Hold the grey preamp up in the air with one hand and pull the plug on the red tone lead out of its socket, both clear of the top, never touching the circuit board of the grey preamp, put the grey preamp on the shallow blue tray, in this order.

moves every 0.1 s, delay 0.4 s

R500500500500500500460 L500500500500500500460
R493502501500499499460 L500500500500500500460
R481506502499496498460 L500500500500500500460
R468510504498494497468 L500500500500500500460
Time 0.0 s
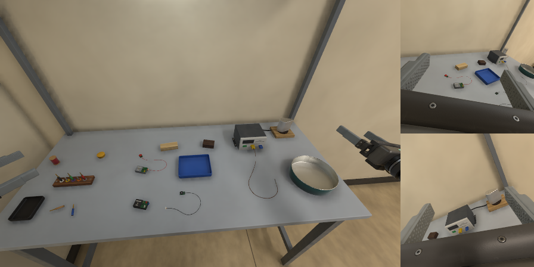C540 R621584353487507599595528511110e633618236 L386587324557507582582492443110e347582202

R458514506498492495500 L500500500500500500460
R451516507497490494500 L500500500500500500460
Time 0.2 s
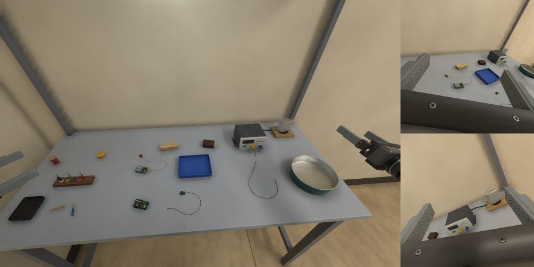C540 R620585353486507599596527511096e633618236 L386587324557507582582492443105e347582202

R446518506497489494500 L500500500500500500460
R445518506497489494500 L500500500500500500467
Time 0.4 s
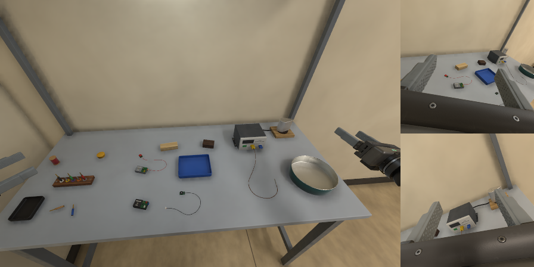C540 R613587354482509598596525515067e633619237 L386587324557507582582492443076e346582202

R444519506497489494500
R444518507496489494500
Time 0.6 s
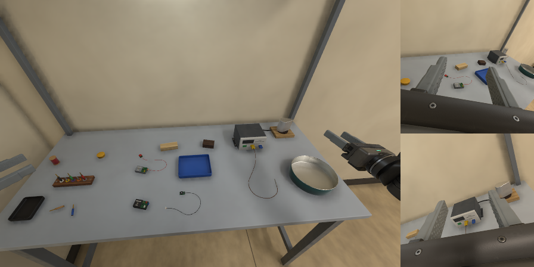C540 R603590356476511596595522521064e632620240 L386587324557507582582492443047e347582202

R444519507496488494500
R445518506497488494500
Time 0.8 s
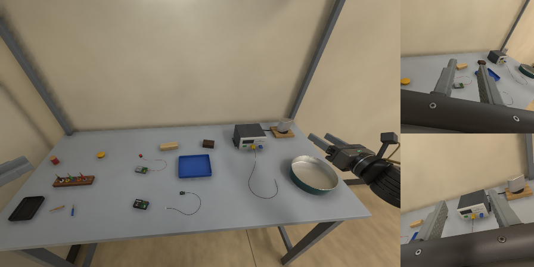C540 R592594357469514594594518528064e631621244 L386587324557507582582492443018e347582202

R444519506497488494500
R444519506497489494500e479510536
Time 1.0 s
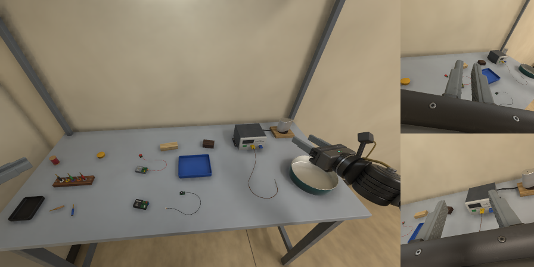C540 R580598358463518591593515535064e629622250 L386587324557507582582492443014e347582202

R445519506497489494500e475510536
R445519506496489494500e473508536
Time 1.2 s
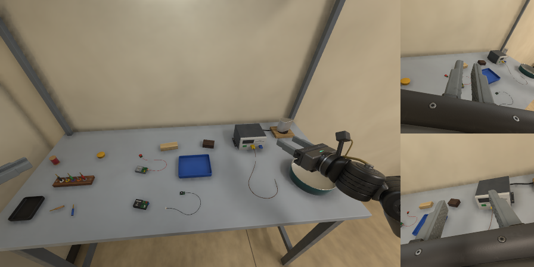C540 R569602360456522587590512542064e627623257 L386587324557507582582492443014e347582202

R445518506496489494500e472506536
R445519505497488494500e469506535
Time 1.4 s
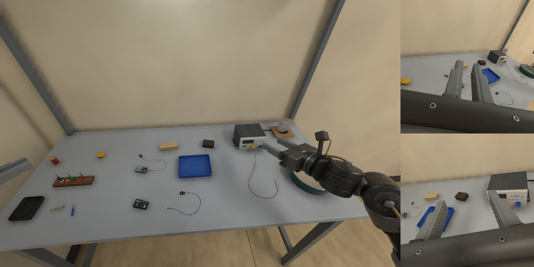C540 R557605361451526583587509549064e623625264 L386587324557507582582492443014e346582202

R445519505497488494500e467505534
R445519506496489494500e465503533
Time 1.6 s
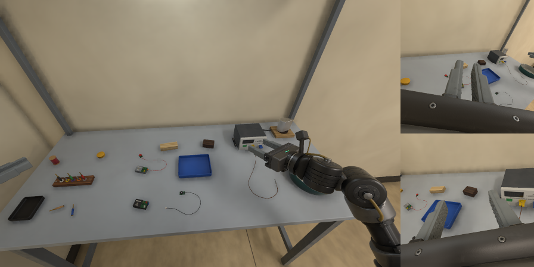C540 R546609362446530578583506555064e617627271 L386587324557507582582492443014e347582202

R445518506496489494500e463501531
R446519505497489494500e462500529
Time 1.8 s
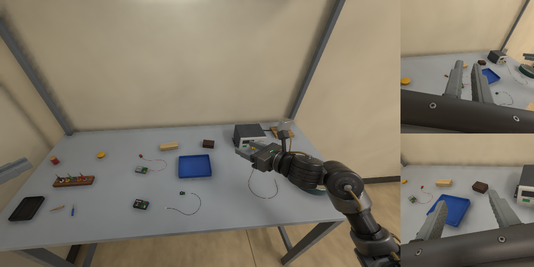C540 R534613363441534573579504562064e611629278 L386587324557507582582492443014e347582202

R446518505497489494500e462499527
R446519505497489494500e460496527
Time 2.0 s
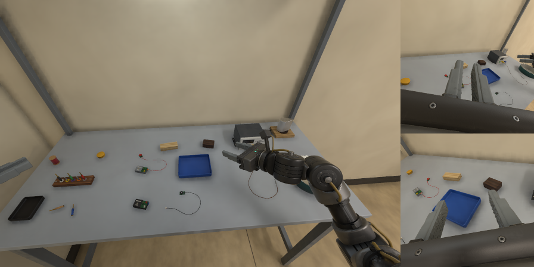C540 R523617365437538567573502568064e603630285 L386587324557507582582492443014e347582202

R447518505497489494500e460494525
R447519505497489494500e459492524
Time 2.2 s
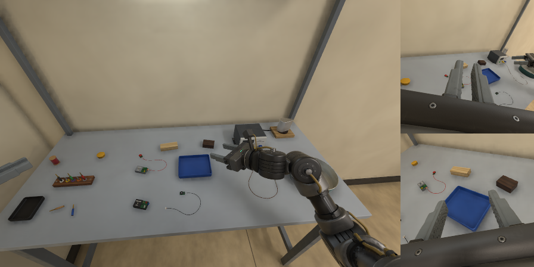C540 R511621366433543561568501573064e595630291 L386587324557507582582492443014e347582202

R447518505497489494500e459489523
R447519505496489494500e457487522
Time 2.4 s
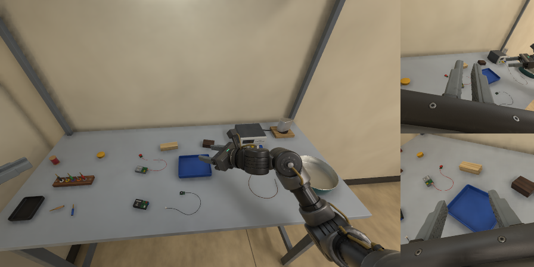C540 R500625367431547555562499579064e587629297 L386587324557507582582492443014e347582202

R447519505496489494500
R447518505497489494500
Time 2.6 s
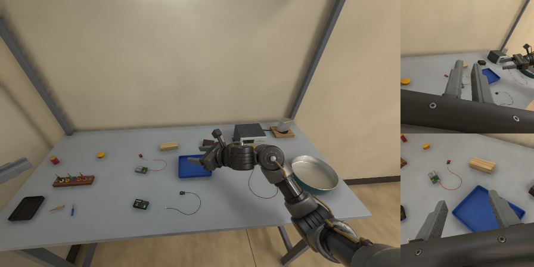C540 R489629368429551548555498583064e579628302 L386587324557507582582492443014e347582202

R448517505497490494500
R447518506497490494500
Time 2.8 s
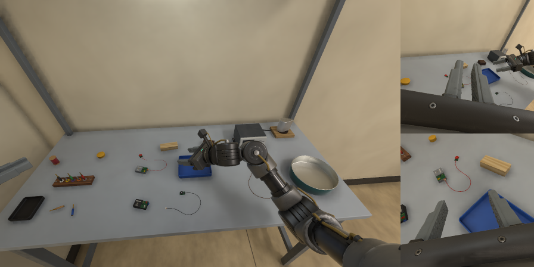C540 R477633369428555541548498588064e570625306 L386587324557507582582492443014e347582202

R448519506497489494500
R451519505497490494500e448465514
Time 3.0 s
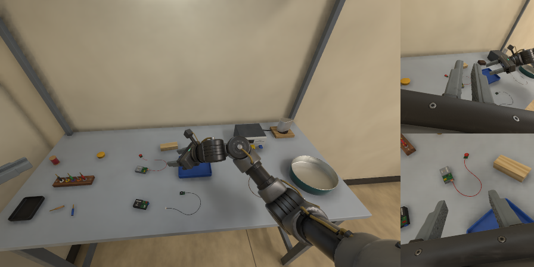C540 R466637370427560533541498591064e561621311 L386587324557507582582492443014e347582202

R456519505498492495500e448463510
R465520504498495497500e458466506
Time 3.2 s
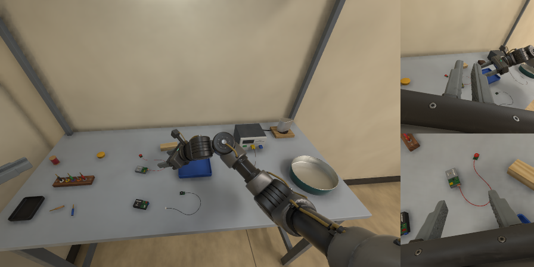C540 R455641371428564527533499594064e551616315 L386587324557507582582492443014e347582202

R478519504e470474504
R490514503e484486501
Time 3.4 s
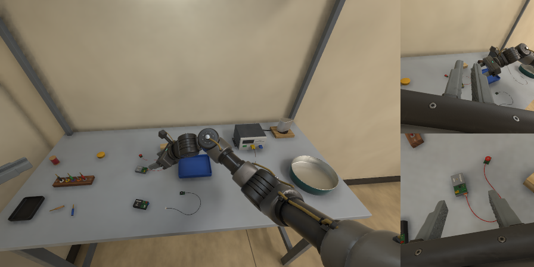C540 R445645372429567520526499597064e541608318 L386587324557507582582492443014e347582202

hold
hold
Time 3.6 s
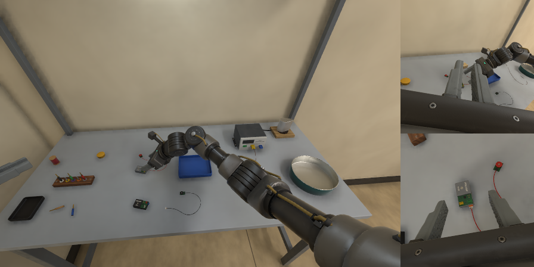C540 R437649373430569515521500598064e531600320 L386587324557507582582492443014e347582202

hold
hold
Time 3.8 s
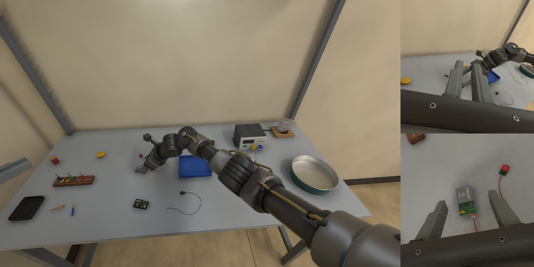C540 R434652374430570515521500598064e527597320 L386587324557507582582492443014e347582202

R494502499
R489505497500499500500
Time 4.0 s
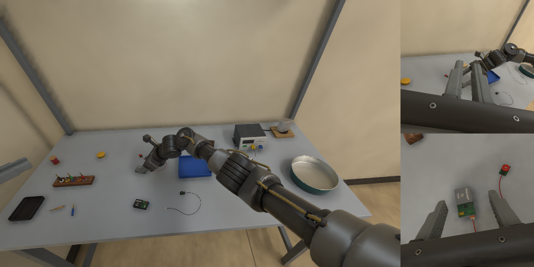C540 R434653374430569515521500598064e527597320 L386587324557507582582492443014e347582202

R487508497
R488511498
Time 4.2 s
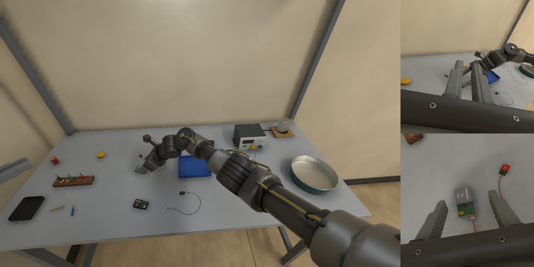C540 R434653374430569515521500598064e527597320 L386587324557507582582492443014e347582202

R488511499
R491510500501501500500e474480491 Le500499500
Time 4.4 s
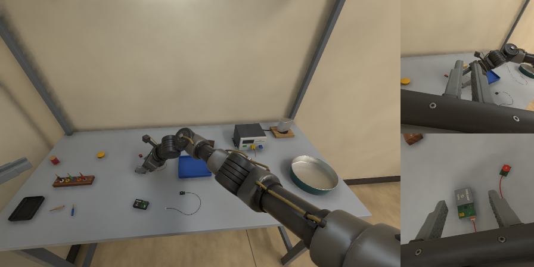C540 R431653373429569515521501598064e524595320 L386587324557507582582492443014e347582202

R497506503501500500500e475480490 Le501496500
R499502498e484484492
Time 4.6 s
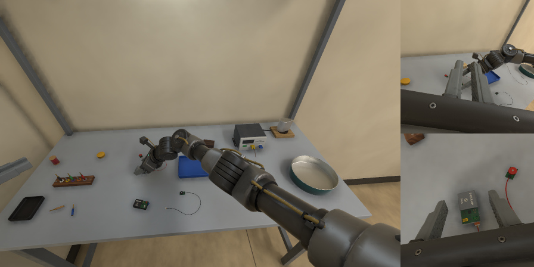C540 R429656373429569514520501598064e519592319 L386587324557507582582492443014e347582202

hold
R503504493496496498500
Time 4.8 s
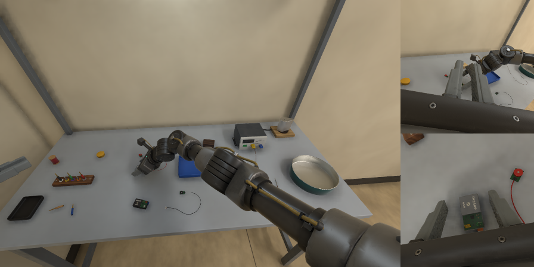C540 R427656374429569516522499598064e514588317 L386585324557507582582492443014e347581202

hold
hold
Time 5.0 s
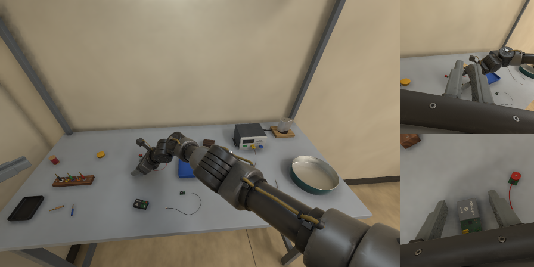C540 R426657375429568519523497597064e511586316 L386587324557507582582492443014e346581202

hold
R501500500500500500460
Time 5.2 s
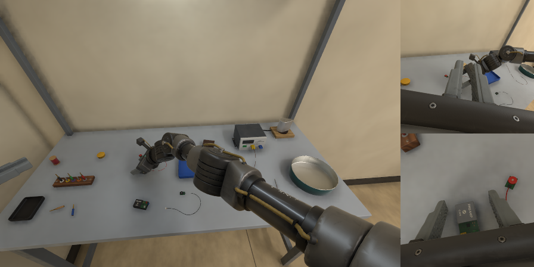C540 R426658374429569516521499598064e509586315 L386587324557507582582492443014e346581202

R501500500500500500460
R500500501500500500460
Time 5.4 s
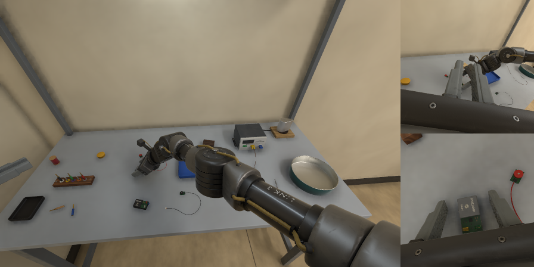C540 R427658373429569514520500598064e509585315 L386587324557507582582492443014e347581202

R500500501500500500460
R500500500500500500466
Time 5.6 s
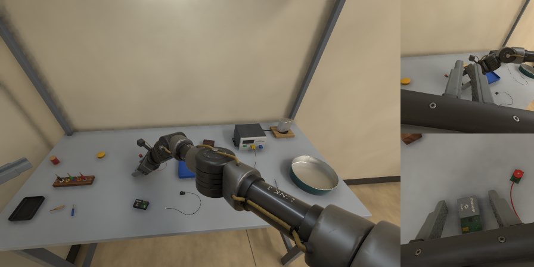C540 R427658373429569514520500598064e509585315 L386587324557507582582492443014e346581202

hold
R500501498500501500500e508503505 L502501501499500499500
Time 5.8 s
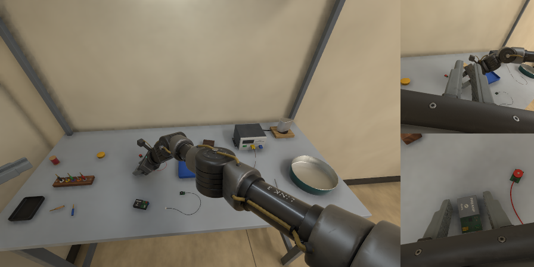C540 R427658373429569514520500598035e509585315 L386587324557507582582492443014e346581202

R500494498500503500500e525509514 L506504504496499498500
R501487500500505500500 L509506508494499497500
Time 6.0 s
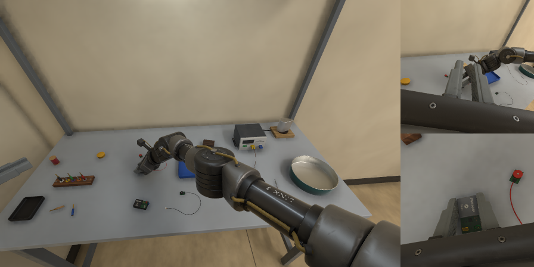C540 R427658374429569514520500598029e509585315 L386587324557507582582492443014e347581202

R504478506499508501500 L514508513491498495500
R507475507496512502500 L519512517488497493500e495495522
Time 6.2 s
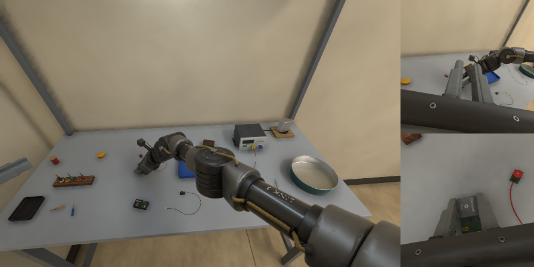C540 R427658373430569515520500598029e510586316 L386587324557507582582491443014e346581202

R510475508492514504500 L522515519485497491500e497503527
R514481509489514505500 L524517520483497491500
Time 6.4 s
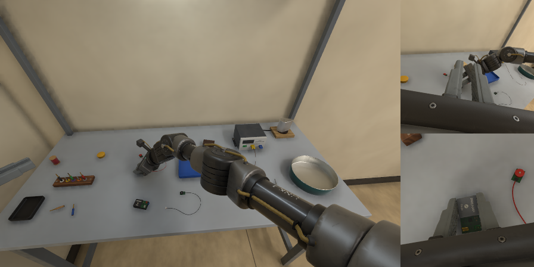C540 R427656373430570517524500597029e518588319 L388589325557509582582487444014e346580204

R517488511488513506500 L524517520483496491500
R517491512487513506500 L525517521483496491500
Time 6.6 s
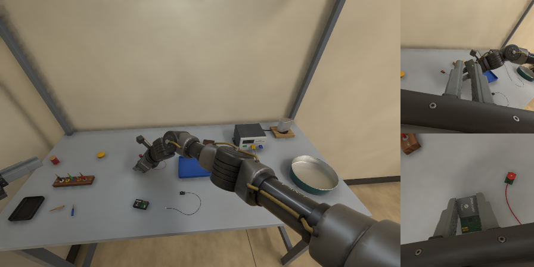C540 R428651375431569521532503595029e524590322 L391591328556513582582479447014e344579208

R518491512487513506500 L526517520483497491500
R517490512487512506500 L526516520483497491500
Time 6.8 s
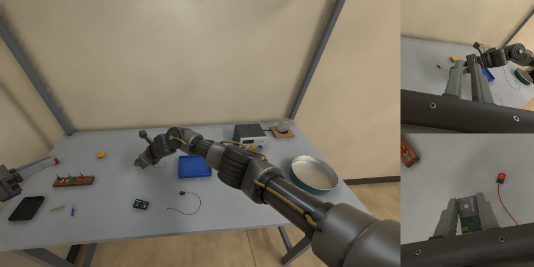C540 R431646377431569523541511590029e529591324 L396595333555519581581467452014e344581215

R518491512487512506500 L525516520483496491500
R517491512487512506500 L526516520483496491500
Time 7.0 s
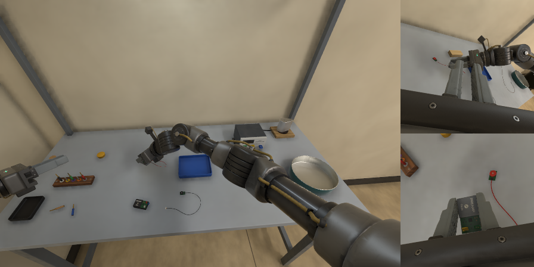C540 R434645379430568524549521585029e532592325 L401598337554525580580456459014e346586221

R518492512487513506500 L525516520483497491500
R517491512487513507500 L525516520483497491500
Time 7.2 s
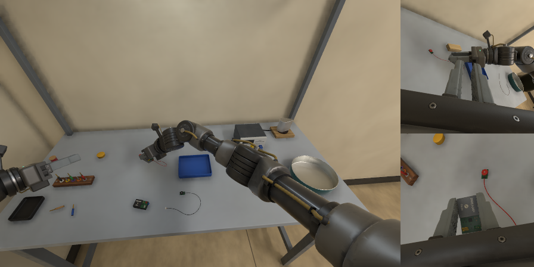C540 R438643381430567524555531578029e535593326 L407602341555531578578446467014e348591229

R516491511488512506500 L525516519483496491500
R514493509490509505500 L526516519483496491500
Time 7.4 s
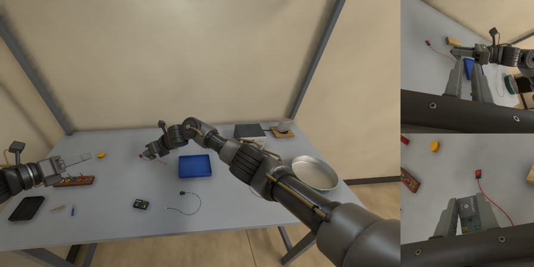C540 R442641384429566524560540569029e537593326 L412605346555537575574438476014e351595238

R509495506493506503500 L525516519483497491500
R505498503 L525516519483497490500
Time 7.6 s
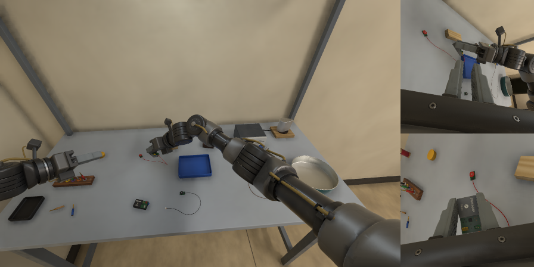C540 R445639386428565524564549559029e540594327 L417609350556542572570430486014e354597246

R501499501499501500500 L525516519483496490500
L525516519483496491500
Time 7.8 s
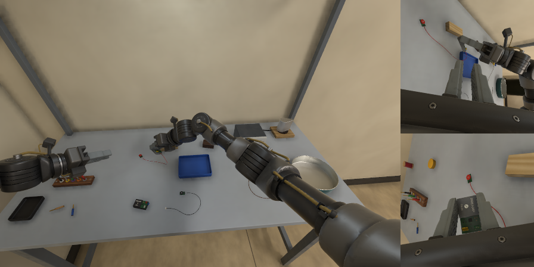C540 R448637388427564524566556550029e542594327 L422612354557547568566425497014e358599254

L526515519483497491500
L527516520483497491500
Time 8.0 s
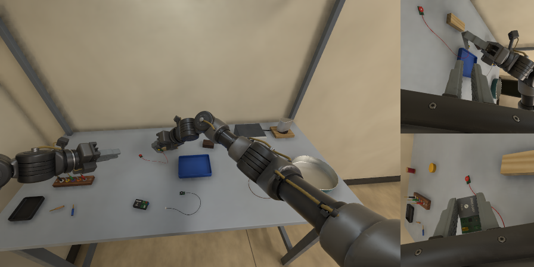C540 R449637389427564524567558547029e542594327 L428615358559550563560420507014e362600262

L528517520485496492500
L527518520487497493500
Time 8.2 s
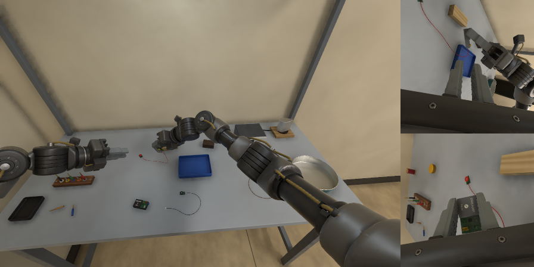C540 R449637389427564524567558546029e542594327 L433619362561554558554418519014e367601269

L524517518490498495500
L521516514494498497500
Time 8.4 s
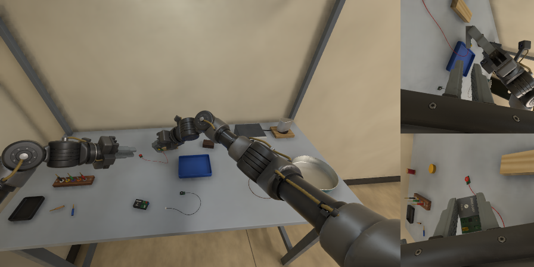C540 R449637389427564524567558546029e542593327 L438622366564556553548417530014e372601276

L518514512
L516513510
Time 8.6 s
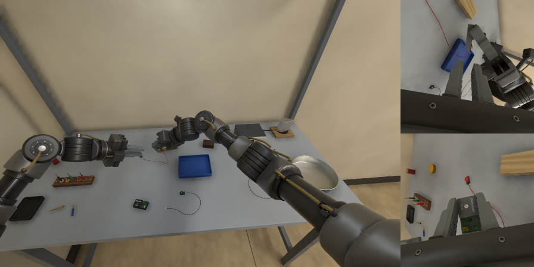C540 R449637389427564524567558546029e542593327 L444626370566558549543418539014e378601282

L511509508500500500500
hold
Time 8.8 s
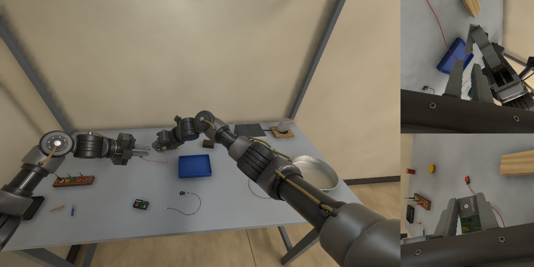C540 R449637389427564524567558546029e542593327 L449629374567558546540420544014e383602285

L501501501
hold
